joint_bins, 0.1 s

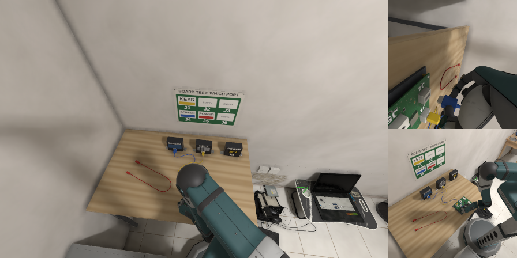R joints -76 82 123 -89 -68, 184 404 74, 69 47 -55, -57 83 0, 7, tips 18 31 107, 20 62 109, 7 44 63. Torso joints 896. Base. Head 38 51. Camera 1 220 993, 50 39 -77, 61 -79 0

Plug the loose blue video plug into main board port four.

128 129 127 128 127 0 128 128 128 128 128 128 128 128 128 128 128 128 128 128 128
